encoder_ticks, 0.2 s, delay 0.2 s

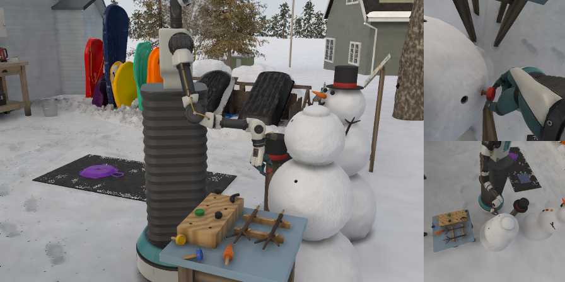R joints 4 17 79 12 -78 145, 417 -377 766, 58 27 -77, -61 -48 -63, 18, tips 15 24 125, 15 69 125, 6 45 63, -10 43 57, -22 41 51. Torso joints 460. Base. Camera -36 -2144 1451, 9 95 -28, 100 -10 0
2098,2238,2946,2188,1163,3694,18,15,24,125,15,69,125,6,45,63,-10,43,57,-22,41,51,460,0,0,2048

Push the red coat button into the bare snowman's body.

2122,2237,2905,2188,1179,3683,3,16,32,123,16,62,124,6,45,63,-10,42,57,-21,41,52,460,0,0,2048
